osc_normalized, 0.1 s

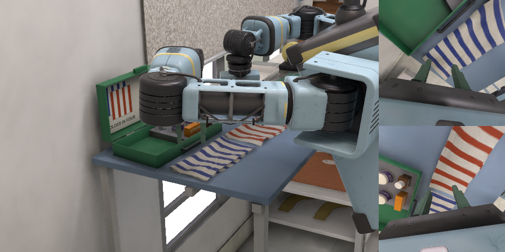R 446 -93 79, 0 -1 -100, -84 -54 0, 50. L 463 149 82, 0 -1 -100, -84 -54 0, 50. Base. Camera -302 1310 668, 51 -78 -37, -84 -54 -4

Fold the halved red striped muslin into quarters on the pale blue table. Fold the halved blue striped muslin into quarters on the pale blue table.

[-0.032, -0.076, -0.005, 0.001, 0.004, 0.204, 0.09, -0.030, -0.049, -0.003, 0.002, -0.002, 0.196, 0.09, 0.000, 0.000, 0.000]
